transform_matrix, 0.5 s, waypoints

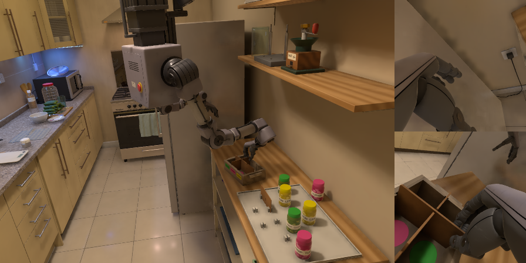R 471 -137 935, -2 10 -99, 5 99 10, 9, tips 16 35 124, 22 60 125, 5 58 124, -12 42 57, -28 40 52. L 593 425 1005, 0 0 -100, -100 0 0, 96, tips 15 12 123, 26 -105 124, 5 -106 125, -16 -106 122, -40 -102 103. Base. Camera -487 -1196 1699, 47 80 -38, 85 -53 -6
right matrix: -0.999 0.051 -0.020 0.471 0.049 0.993 0.104 -0.137 0.025 0.102 -0.994 0.935; gripper: 0.009; thumb: 0.016 0.035 0.124; index: 0.022 0.060 0.125; middle: 0.005 0.058 0.124; ring: -0.012 0.042 0.057; little: -0.028 0.040 0.052
left matrix: 0.000 -1.000 0.000 0.593 -1.000 0.000 0.000 0.425 0.000 0.000 -1.000 1.005; gripper: 0.096; thumb: 0.015 0.012 0.123; index: 0.026 -0.105 0.124; middle: 0.005 -0.106 0.125; ring: -0.016 -0.106 0.122; little: -0.040 -0.102 0.103
base: 0.000 0.000 0.000

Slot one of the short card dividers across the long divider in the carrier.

right matrix: -0.998 0.060 -0.018 0.466 0.058 0.993 0.104 -0.145 0.025 0.103 -0.994 0.960; gripper: 0.030; thumb: 0.015 0.023 0.124; index: 0.023 0.071 0.125; middle: 0.005 0.071 0.125; ring: -0.012 0.040 0.066; little: -0.027 0.038 0.059
